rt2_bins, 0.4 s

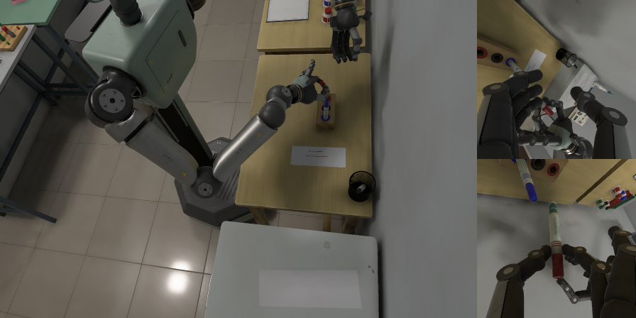R 540 187 256, 33 76 -56, -79 55 28, 11, tips 0 -15 144, 23 78 145, 0 14 146, -23 84 143. L 599 286 306, 35 -63 -69, 60 -42 68, 40, tips 0 30 145, 23 -28 147, 0 -28 147, -23 -28 147. Base. Camera 735 -518 1180, -34 34 -88, 90 40 -19

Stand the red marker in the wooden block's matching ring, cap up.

0 120 169 94 87 113 164 255 128 128 128 128 128 128 128 128 128 128 128 128 128 128 128 128 128 128 174 128 128 128 128 128 128 128 128 128 128 128 128 128 128 128
